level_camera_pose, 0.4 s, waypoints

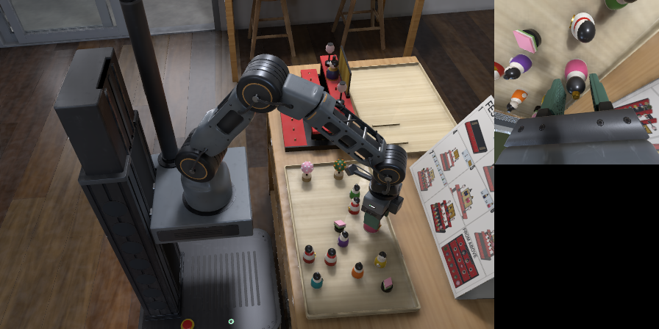R 280 901 676, -1 100 0, 65 0 76, 42. Base. Camera 962, -4 72 70, 100 6 0
R570725419499600500565500576042 B500500500

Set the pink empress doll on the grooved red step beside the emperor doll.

R570725419499600500565500576021
